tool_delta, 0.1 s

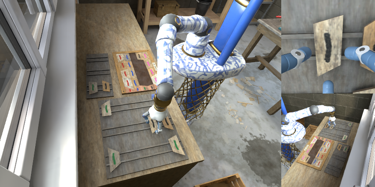R 145 746 442, -1 100 0, 95 1 -30, 60, tips 0 -36 147, 31 18 147, -37 22 147. Base. Camera 781, 7 76 65, 100 -10 0

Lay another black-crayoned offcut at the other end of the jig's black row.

R500500504500501500499t500500500i500500500m500500500 B500500500
